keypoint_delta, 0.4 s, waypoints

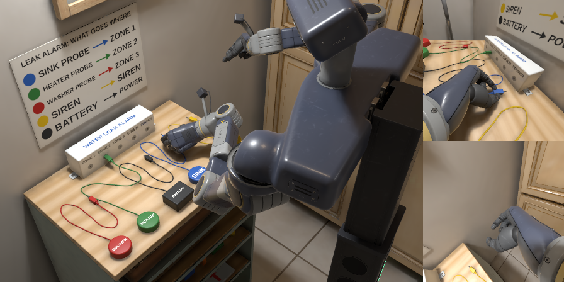R 36 847 1351, -66 72 20, 29 0 96, 12, tips 15 27 124, 15 66 125, 6 44 74, -10 40 66, -22 39 60. L -164 1048 1178, -51 68 53, 77 8 63, 1, tips 15 -35 124, 16 -58 125, 6 -44 65, -10 -41 57, -22 -41 52. Base. Camera 1072, -1 67 74, 100 2 0

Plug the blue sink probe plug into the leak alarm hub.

R499500500499500495502500504t500500500i500501500m500500500r500500500l500500500 L457470457497500496504501502t501490497i501508497m500499497r500500499l500500500 B500500499
